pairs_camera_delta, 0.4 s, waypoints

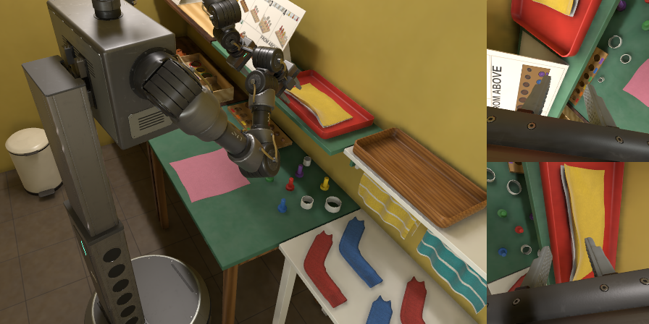R 168 -237 1359, 45 35 82, 64 -77 -3, 50. L 39 -348 1478, 45 35 82, -63 77 3, 51. Base. Camera 1155, 5 -75 -66

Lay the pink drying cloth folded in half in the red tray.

R: position x=-71 y=+123 z=+31 rotation rx=-6.8 ry=-5.4 rz=+6.9 | L: position x=-71 y=+121 z=+32 rotation rx=-7.4 ry=-5.8 rz=+7.0 | base forward=+0 left=+0 turn_left=+0.0
